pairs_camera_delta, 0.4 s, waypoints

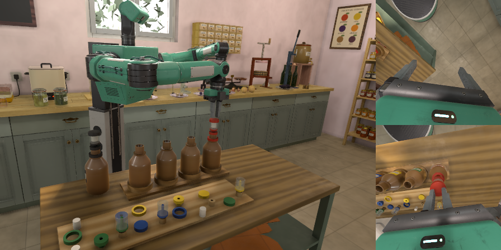R 125 -47 1131, -5 95 30, 85 -12 52, 18. L 198 -275 1572, -4 95 30, 41 -25 87, 110. Base. Camera 578, 4 -95 -30

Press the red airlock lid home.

R: position x=-1 y=+8 z=+2 rotation rx=-0.2 ry=+0.1 rz=-0.2 | L: position x=+0 y=+0 z=+0 rotation rx=+0.0 ry=+0.0 rz=-0.1 | base forward=+0 left=+0 turn_left=+0.1
